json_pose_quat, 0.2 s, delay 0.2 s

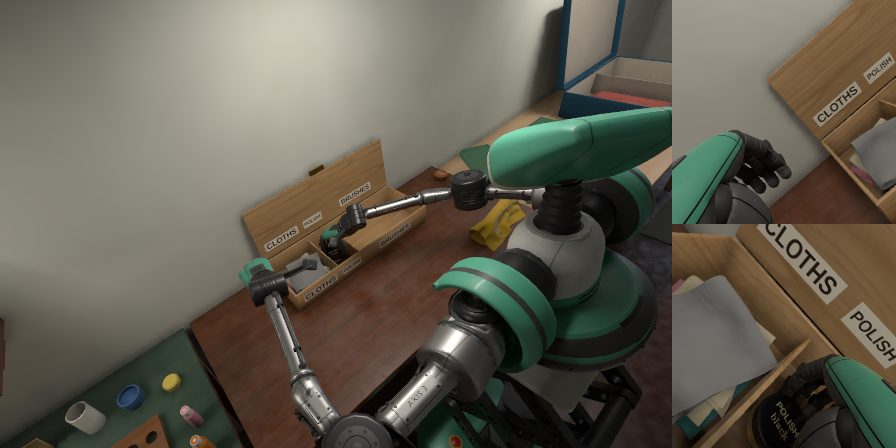R 629 132 840, 1 0 -100, 97 26 1, 51, tips 15 16 124, 21 82 125, 5 82 125, -12 77 122, -28 78 109. L 512 413 1028, 29 -5 -95, -94 16 -30, 49, tips 15 -14 124, 21 -79 125, 4 -79 125, -13 -79 121, -28 -82 109. Base. Camera -99 560 1692, 64 -40 -65, -63 -76 -15
{"right": {"position": [0.629, 0.132, 0.840], "rotation": [0.002, 0.608, 0.794, 0.003], "gripper": 0.051, "thumb": [0.015, 0.016, 0.124], "index": [0.021, 0.082, 0.125], "middle": [0.005, 0.082, 0.125], "ring": [-0.012, 0.077, 0.122], "little": [-0.028, 0.078, 0.109]}, "left": {"position": [0.512, 0.413, 1.028], "rotation": [0.097, -0.637, 0.756, -0.116], "gripper": 0.049, "thumb": [0.015, -0.014, 0.124], "index": [0.021, -0.079, 0.125], "middle": [0.004, -0.079, 0.125], "ring": [-0.013, -0.079, 0.121], "little": [-0.028, -0.082, 0.109]}, "base": [0.000, 0.000, 0.000]}

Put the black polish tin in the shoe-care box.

{"right": {"position": [0.629, 0.132, 0.827], "gripper": 0.036, "thumb": [0.016, 0.032, 0.121], "index": [0.020, 0.070, 0.124], "middle": [0.004, 0.077, 0.124], "little": [-0.028, 0.079, 0.109]}}
